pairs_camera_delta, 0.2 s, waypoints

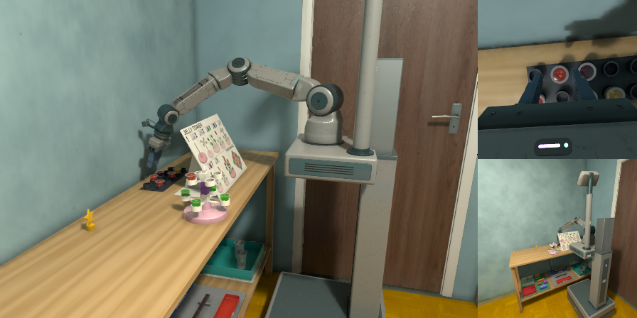R -365 16 1535, -36 87 34, 27 -25 93, 49. Base. Camera 525, 0 -96 -27

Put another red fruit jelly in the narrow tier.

position x=+1 y=+49 z=+16 rotation rx=+0.0 ry=+0.0 rz=+0.1 | base forward=+0 left=+0 turn_left=+0.0
